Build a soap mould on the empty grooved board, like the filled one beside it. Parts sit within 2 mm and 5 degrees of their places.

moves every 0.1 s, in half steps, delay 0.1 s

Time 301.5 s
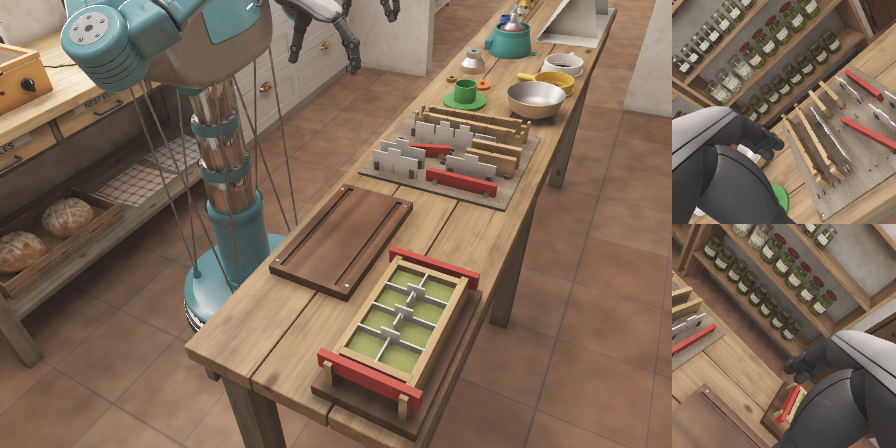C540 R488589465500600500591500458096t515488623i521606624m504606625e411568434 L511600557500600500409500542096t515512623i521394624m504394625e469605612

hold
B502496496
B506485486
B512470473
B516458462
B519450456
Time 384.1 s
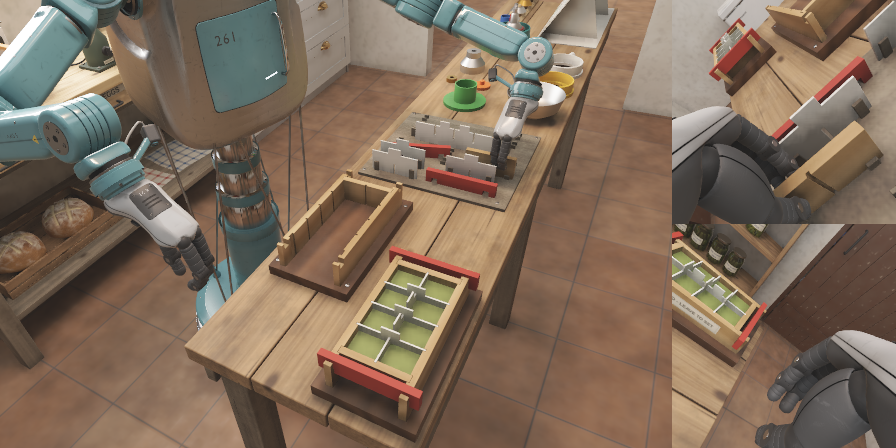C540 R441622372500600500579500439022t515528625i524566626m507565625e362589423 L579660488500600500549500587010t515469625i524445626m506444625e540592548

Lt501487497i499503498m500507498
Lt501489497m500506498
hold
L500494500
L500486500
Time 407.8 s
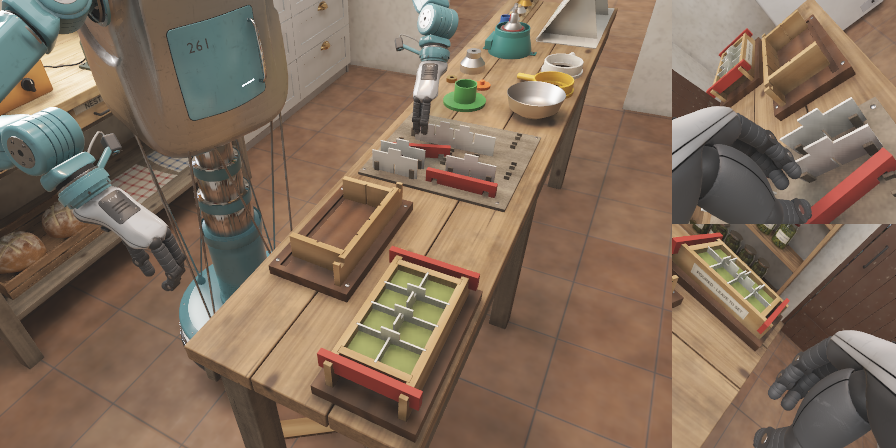C540 R429627378500600500586500450028t515525625i524568626m506568625e343588419 L539649513500600500522500598019t515470624i524436626m507436626e531569598

L500506500
L500518500
L500532500
L500546500
L500552500
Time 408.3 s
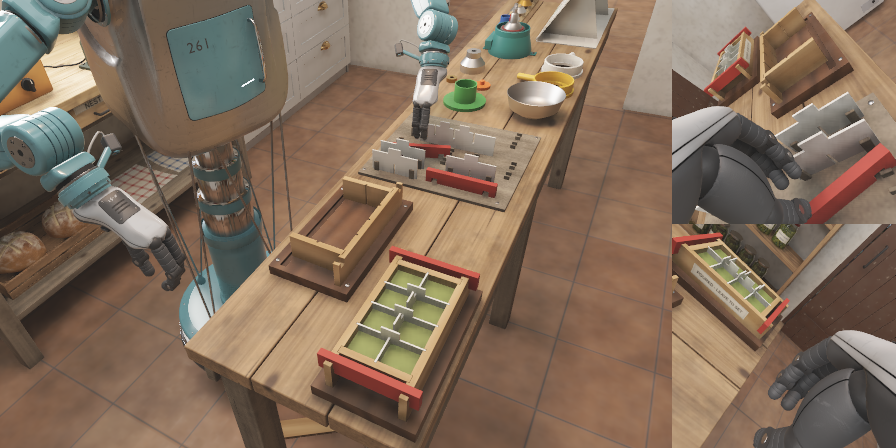C540 R429627378500600500586500450028t515525625i524568626m506568625e343588419 L539653513500600499522501598019t515470624i524436626m507436626e531571597

L500542500e506510482
L500526500
L500512500
hold
hold
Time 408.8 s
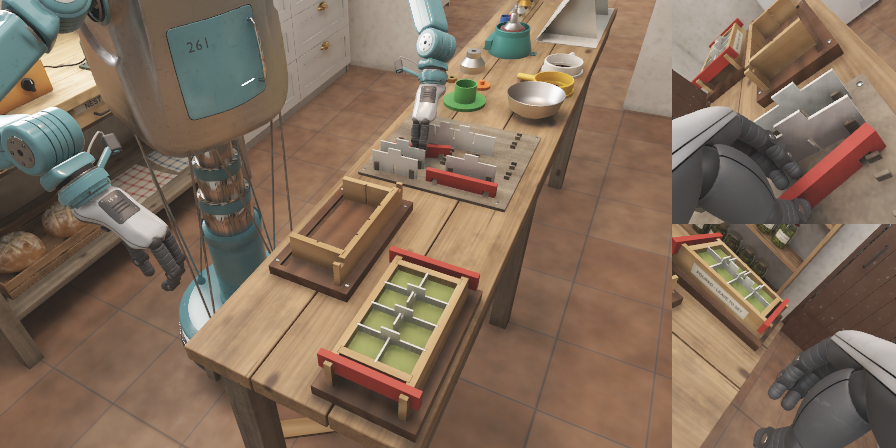C540 R429627378500600500586500450028t515525625i524568626m506568625e343588419 L538662513500600499522501598019t515470624i524436626m507436626e532573593

hold
Lt500496500i500506500m500506499
hold
Lt500496500i500506500m500506500
Lt500496500i500506500m500505500
Lt500501500i500501500m500505500
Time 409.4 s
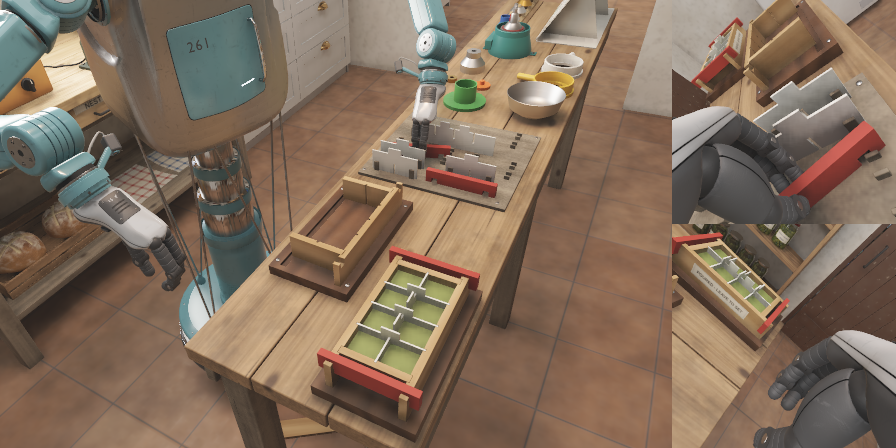C540 R429627378500600501587500450028t515525625i524568626m506568625e343588419 L538662513500600499522501598010t515467624i524442626m507441625e532573593

Lt500499499i500502499m500501499
Lt500494498i499503498m499501499
Lt501489497i499505498m499502498
L500496500t501489497m499503498
L500490500
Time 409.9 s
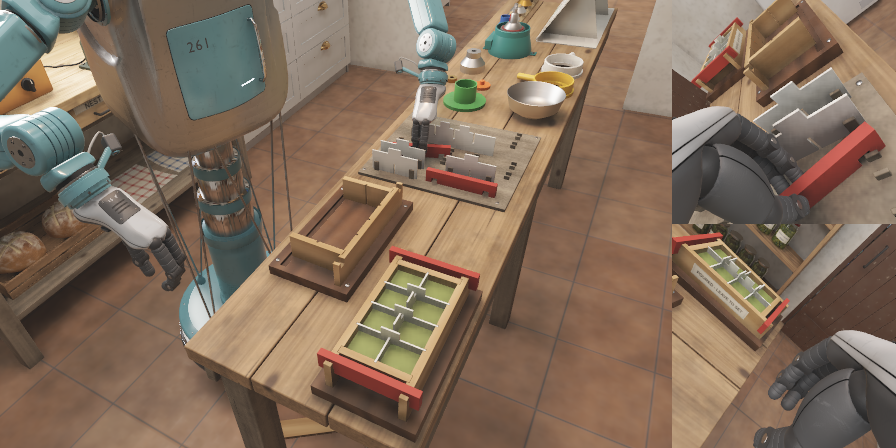C540 R429627378500600501586500450028t515525625i524568626m506568625e343588419 L538662513500600500522501598008t515466624i524443625m506443625e532573593

L500478500m500504499
L500464500
L500450498
L500436500
R505498505502502500500 L499432496
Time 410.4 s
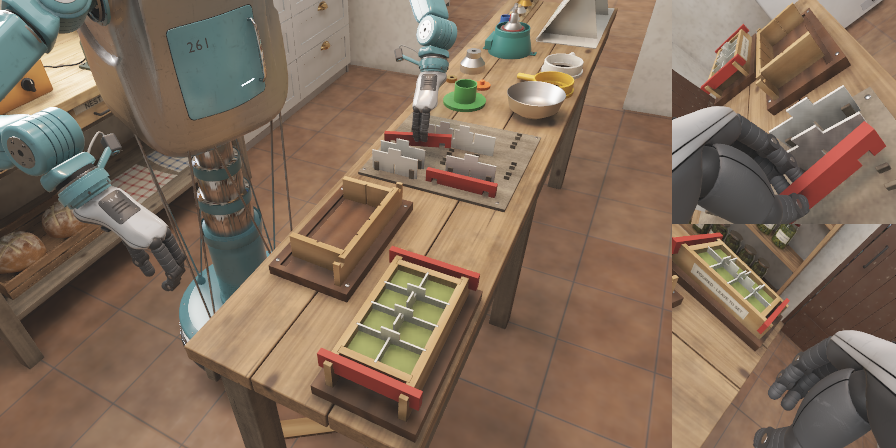C540 R429627378500600501586500450028t515525625i524568626m506568625e343588419 L538653513500600499522501598008t515466624i524443625m506443625e531571596

R513494513505504497500 L498438490500496502500
R527488524509508494500 L493450479502492508500
R539482534514512488500 L490460467503490512500
R554476544517514486500 L486466450502484516500
R565470556523518484500 L482470434501478522500
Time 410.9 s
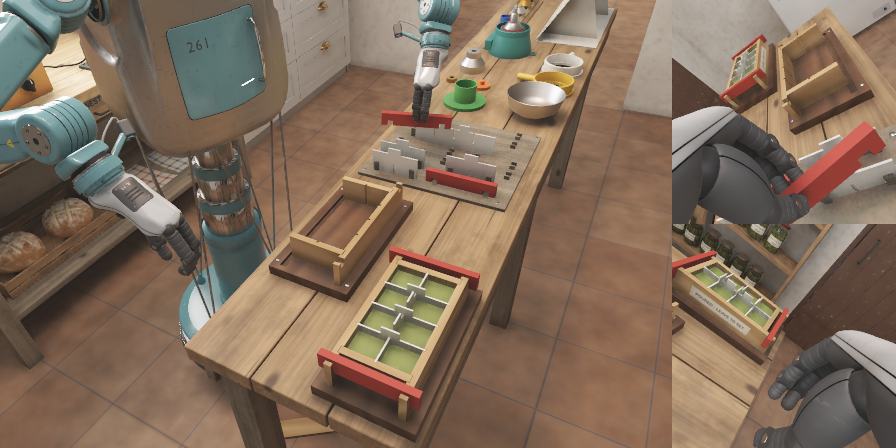C540 R436624384507599508583499444028t515525625i524568626m506568625e345589418 L537639508494600501516500599008t515466624i524443625m506443625e531567597

R571468563524520482500 L477470423502476524500e524492445
R573468564526522481500 L475470422502474526500
R573468564526522481500 L477468421502474524500
R574466566526520481500 L477470421502474526500
R574468566526520479500 L477470421502474526500
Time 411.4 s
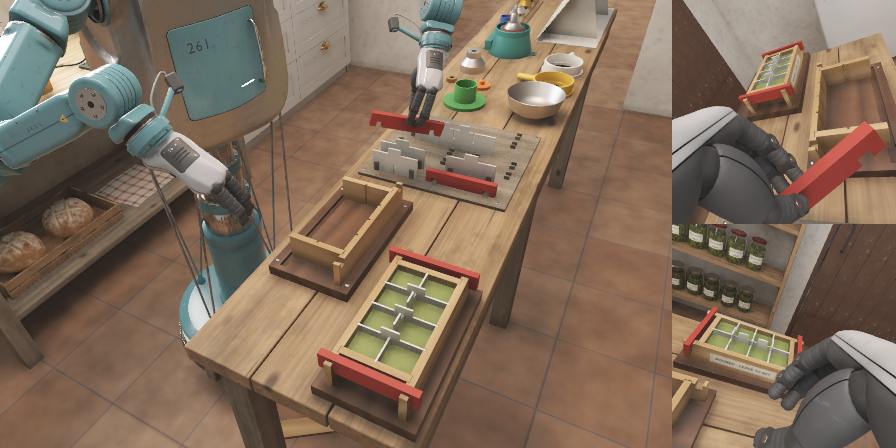C540 R455615402526593527571501429028t515525625i524568626m506568625e357597417 L530631488472596499493499600008t515466624i524443625m506443625e537566583

R574470566526522479500 L477470421502474524500
R572468567526522481500 L475470422502474524500
R572468567524520482500 L475472424502474526500
R572470567524520482500 L476472426502474524500
R571470565524520482500 L478472425502474524500e499488438
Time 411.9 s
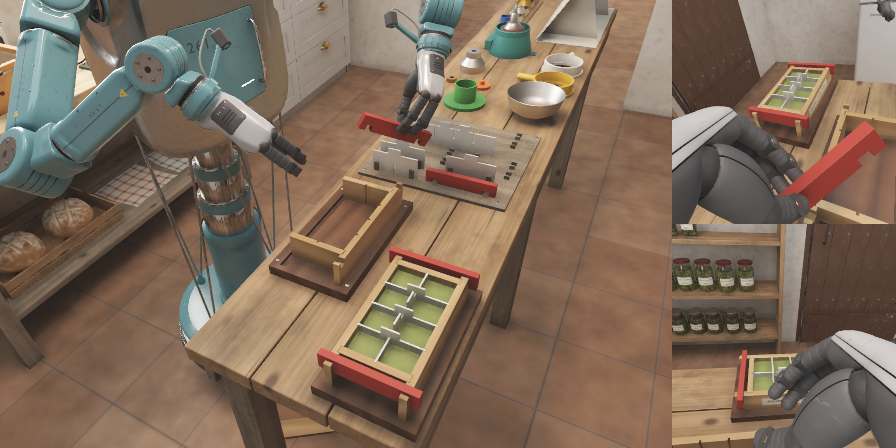C540 R476606420547578540557508418028t515525625i524568626m506568625e374605420 L522623467451587492471492595008t515466624i524443625m506443625e539566566

R564472559522518482500 L480474433501478522500
R553478549519516485500 L482480445502482518500
R540484538514512488500 L486486458501484514500
R527488526510508491500 L489488472500488510500
R516494515505506497500 L494492483
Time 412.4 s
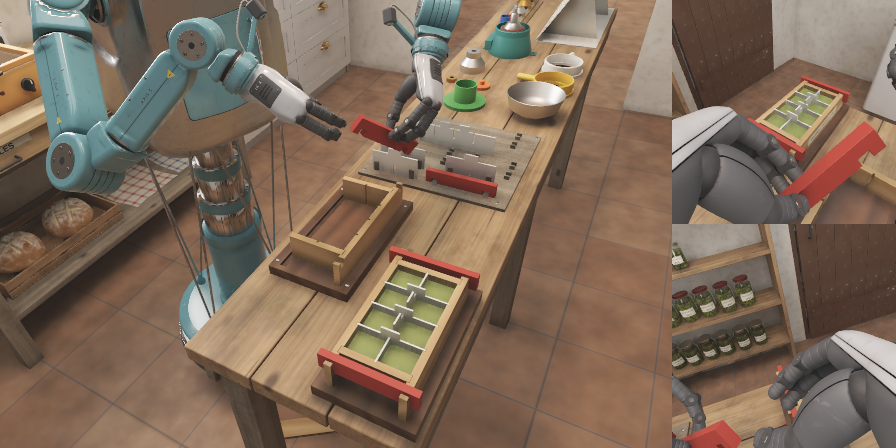C540 R491599433563564544546515413028t515525625i524568626m506568625e391611426 L517617451439577484456484588008t515466624i524443625m506443625e538564553

R506498507502502500500
hold
R500500500
hold
R502504501
R507508504502502500500
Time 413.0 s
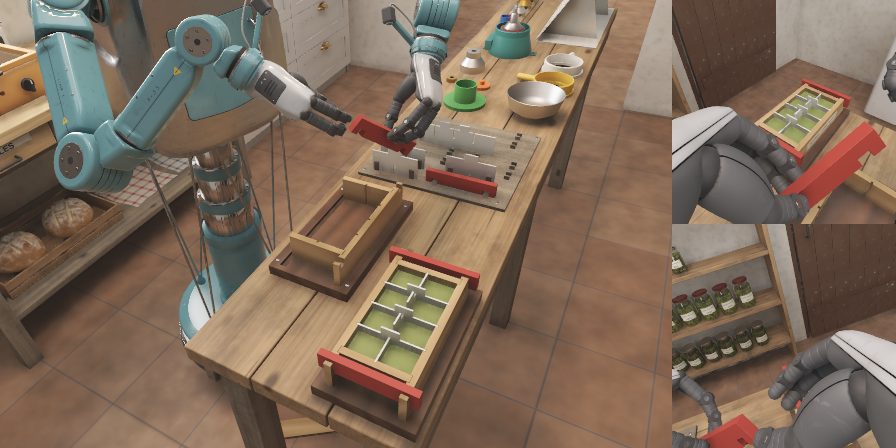C540 R492598434564562545545517412028t515525625i524568626m506568625e393611427 L517616450438577483455483588008t515466624i524443625m506443625e538564551

R512512507504504501500
R514514509504504501500
R514514507 Lt500491498m500504498
R513512509
R515512511
